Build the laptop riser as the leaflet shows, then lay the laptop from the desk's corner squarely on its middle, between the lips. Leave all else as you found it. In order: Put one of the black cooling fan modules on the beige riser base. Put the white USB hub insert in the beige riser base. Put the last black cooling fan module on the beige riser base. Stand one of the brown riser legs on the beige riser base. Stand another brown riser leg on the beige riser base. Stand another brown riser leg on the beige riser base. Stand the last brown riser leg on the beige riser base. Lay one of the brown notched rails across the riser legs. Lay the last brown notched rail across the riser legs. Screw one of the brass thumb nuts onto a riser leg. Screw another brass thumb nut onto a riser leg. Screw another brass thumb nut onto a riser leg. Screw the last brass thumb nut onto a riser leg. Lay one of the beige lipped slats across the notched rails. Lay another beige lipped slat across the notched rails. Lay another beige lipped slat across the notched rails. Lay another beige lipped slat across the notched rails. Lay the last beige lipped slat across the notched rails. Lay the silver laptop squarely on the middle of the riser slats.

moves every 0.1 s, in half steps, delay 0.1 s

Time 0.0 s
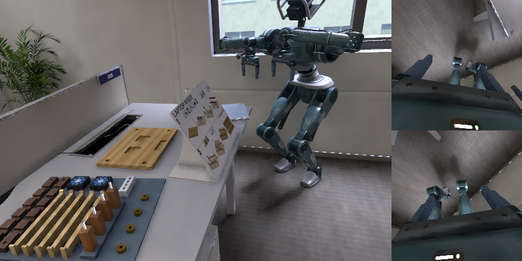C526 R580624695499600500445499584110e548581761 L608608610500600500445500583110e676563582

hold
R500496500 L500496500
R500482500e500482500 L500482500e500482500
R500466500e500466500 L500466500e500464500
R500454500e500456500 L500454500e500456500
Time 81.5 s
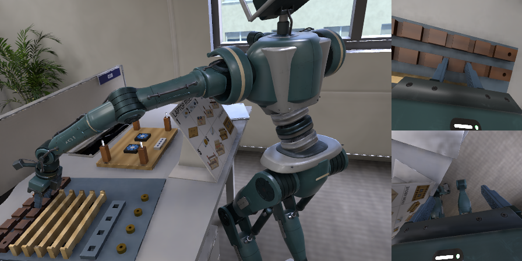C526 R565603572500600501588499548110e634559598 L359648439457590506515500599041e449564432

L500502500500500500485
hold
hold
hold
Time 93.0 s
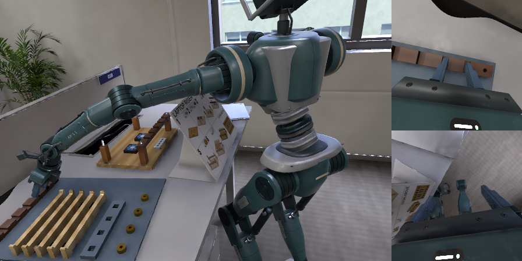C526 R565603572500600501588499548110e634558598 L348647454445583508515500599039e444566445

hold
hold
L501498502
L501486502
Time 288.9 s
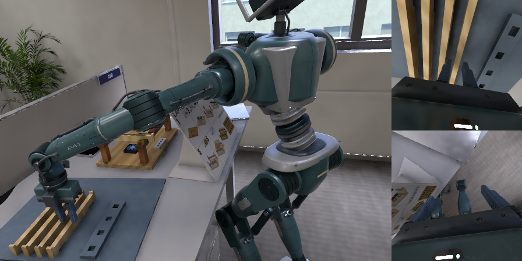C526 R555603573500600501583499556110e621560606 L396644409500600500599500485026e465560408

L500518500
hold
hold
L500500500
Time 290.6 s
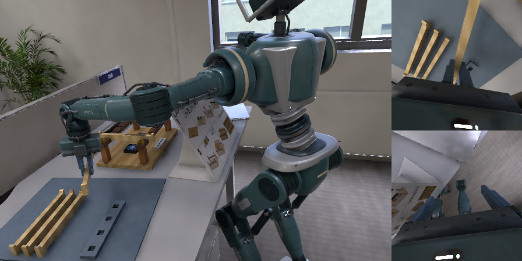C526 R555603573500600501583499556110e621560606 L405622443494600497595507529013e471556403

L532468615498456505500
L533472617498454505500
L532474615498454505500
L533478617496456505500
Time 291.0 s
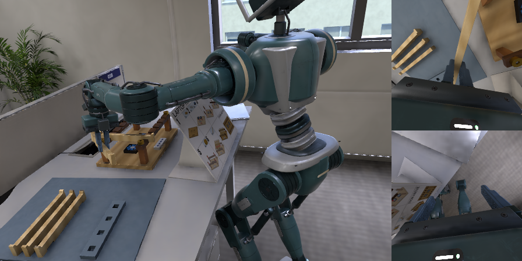C526 R555603573500600501583499556110e621560606 L413615468491599492580512559013e463556410

L533482617496456505500
L533488617496454505500
L534492618496454505500e444516602
L534496618495454503500e450510612
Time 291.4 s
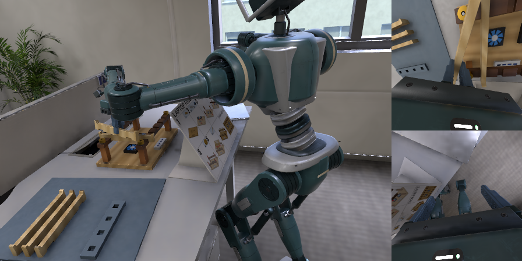C526 R555603573500600501583499556110e621559606 L421612497491598485552518584013e447562434

L534502614495456503500
L527522595497464502500
L521542571498472501500
L511546537501484502500
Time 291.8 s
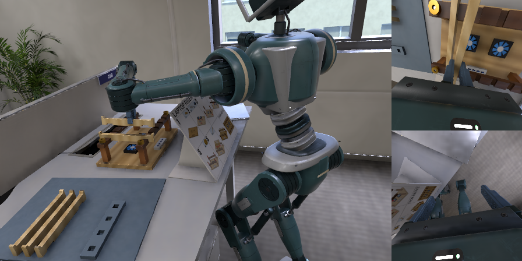C526 R555603573500600501583499556110e621560606 L427616518495598479527522594013e441565456

L505540513501494502500
L501524502
hold
hold
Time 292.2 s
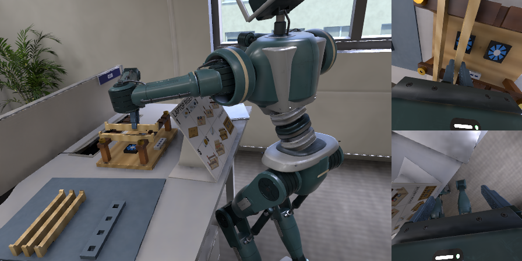C526 R555603573500600501583499556110e621560606 L428622520494598479524522595013e441566457

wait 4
L502502499
L504506500
L504508500
L502508499
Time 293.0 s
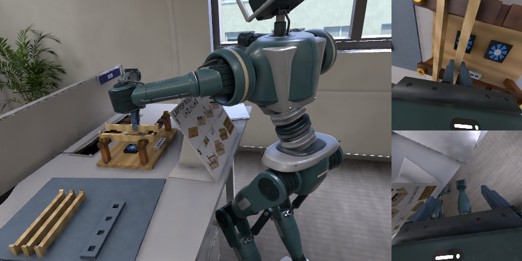C526 R555603573500600501583499556110e621560606 L429623520494598479524522595013e441567457

L501506502
L500502504502500499500
L499500503511500496500
L500502500520500496500
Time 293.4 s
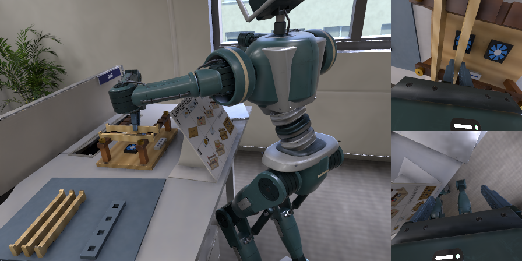C526 R555603573500600501583499556110e621560606 L429624520495598480524520595013e441567457

L499504498525500495500
L499504498524500494500
L501504497518500495500
L499504498508500498500
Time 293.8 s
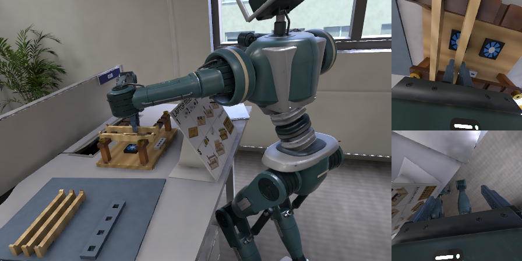C526 R555603573500600501583499556110e621560606 L429625519500600499525501597013e443566447

L500504500
L500506500
hold
hold
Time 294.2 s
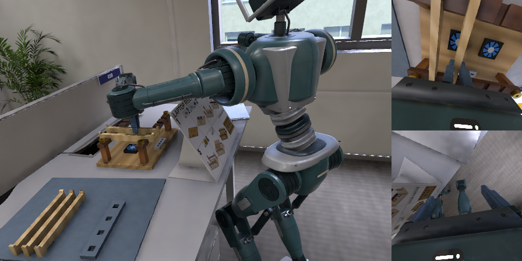C526 R555603573500600501583499556110e621560606 L429626519499600500525500597013e443567446

L500502500501500497500
hold
hold
L500500500
L500498500
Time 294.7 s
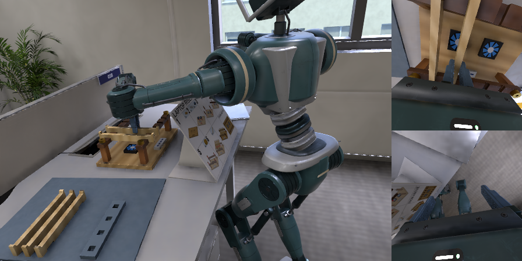C526 R555603573500600501583499556110e621560606 L428626519500600501525499597013e443567446

L497498499
L496498500
hold
L497500502
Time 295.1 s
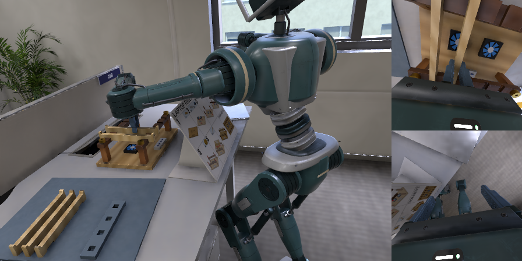C526 R555603573500600501583499556110e621560606 L428625519501600500525500597013e443567446

L498500501
hold
hold
L500502500
L500504500
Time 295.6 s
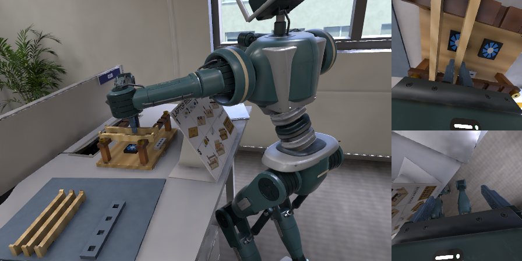C526 R555603573500600501583499556110e621560606 L428625520501600500525499597013e443567446

L500506500
L500506500
L500506500
L500506500501500502500
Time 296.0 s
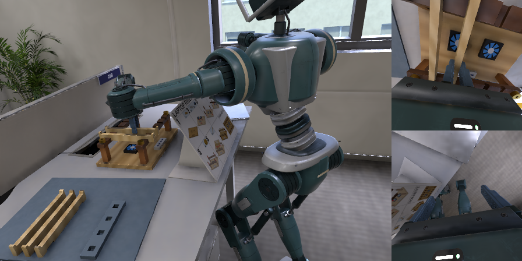C526 R555603573500600501583499556110e621560606 L428627520501600500525500597013e443567446

hold
L500502500
hold
hold
L500502500500500500512
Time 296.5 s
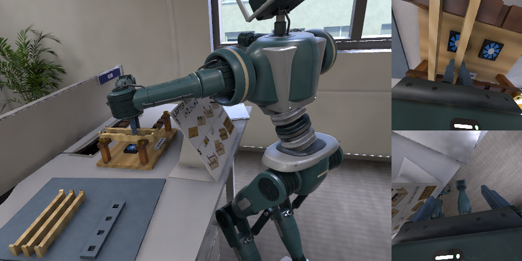C526 R555603573500600501583499556110e621560606 L428627520500600501525499597013e443567446

hold
hold
hold
L500488500
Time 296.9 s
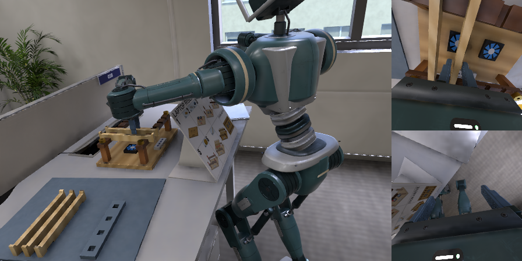C526 R555603573500600501583499556110e621560606 L428627520500600501525499597025e443567446

L500470500
L494452485500506500503
L486444458499516498500
L474458428500528500500
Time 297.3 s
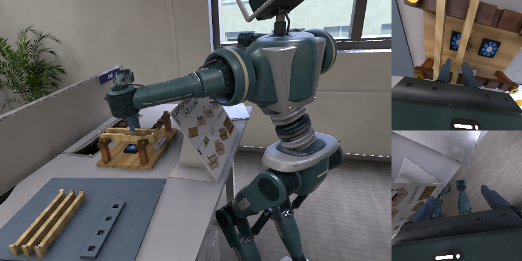C526 R555603573500600501583499556110e621560606 L426618515500600501530499595028e444565442

L465486400500538500500
L459506385500544500500
L458516384498544501500
L456520385498544501500
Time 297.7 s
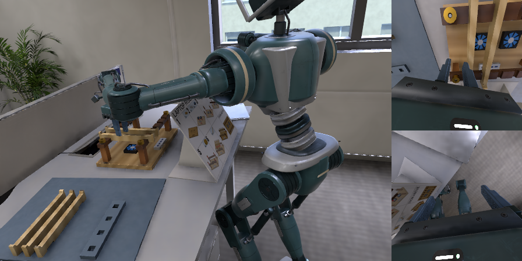C526 R555603573500600501583499556110e621560606 L419617495500600501554499584028e449561429

L458520384499546498500
L458522384500546500500e537488447
L459524385500546500500
L459524385500546500500
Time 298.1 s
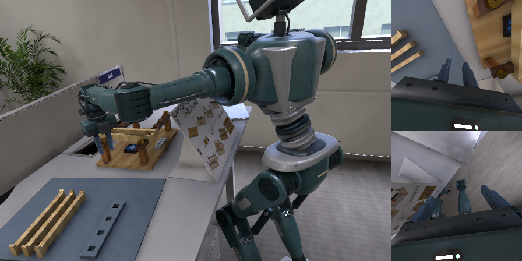C526 R555603573500600501583499556110e621560606 L409622470500600501579499561028e458557416

L458524384498544501500
L457524386498544501500
L457526386498546501500
L459526385501546502500
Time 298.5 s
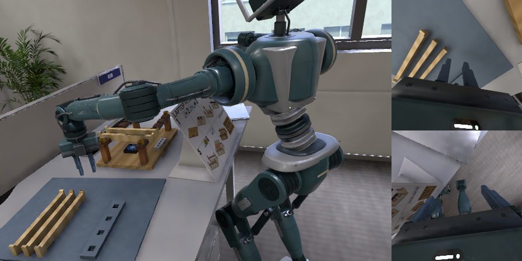C526 R555603573500600501583499556110e621560606 L398628441501600500596499527028e464555410

L459526385501546502500
L461524393500542500500
L465522408498538501500
L471518427499532503500
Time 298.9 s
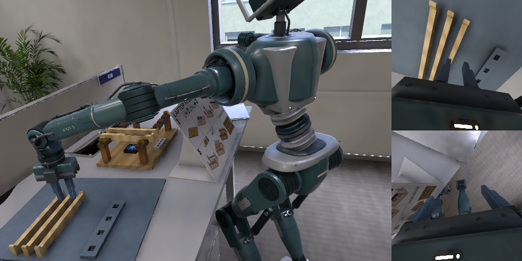C526 R555603573500600501583499556110e621560606 L391633420501600500600499500028e462556411

L481512449499522503500
L488506470498514501500
L493502488500506500500
hold
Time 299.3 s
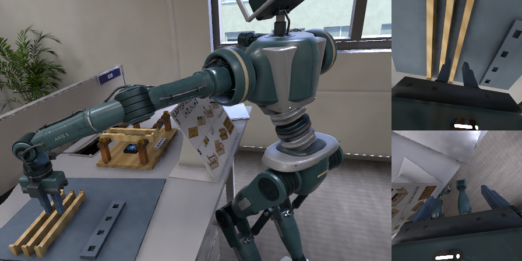C526 R555603573500600501583499556110e621560606 L387635410500600500599500485028e459559415

L501500502
hold
hold
hold
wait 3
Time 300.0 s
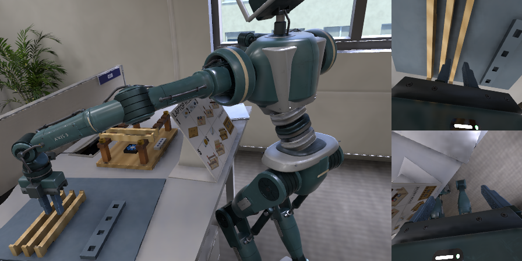C526 R555603573500600501583499556110e621560606 L387635410500600500599500485028e459559415

L501502502
hold
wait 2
L499518498
L499536498
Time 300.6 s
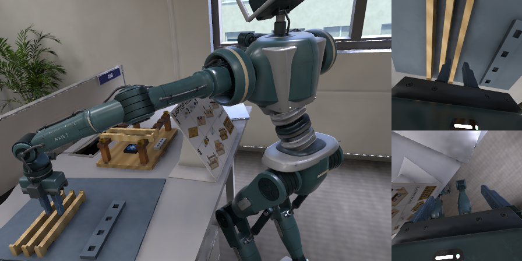C526 R555603573500600501583499556110e621560606 L387635410500600500599500485028e459559415

L500548500
L500550500
L500542500
L500532500500500500479
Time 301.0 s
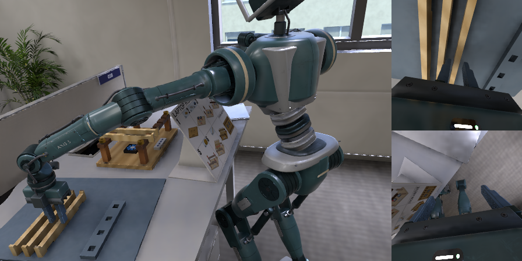C526 R555603573500600501583499556110e621560606 L387646410500600500599500485028e455562420

L499518498
hold
hold
hold
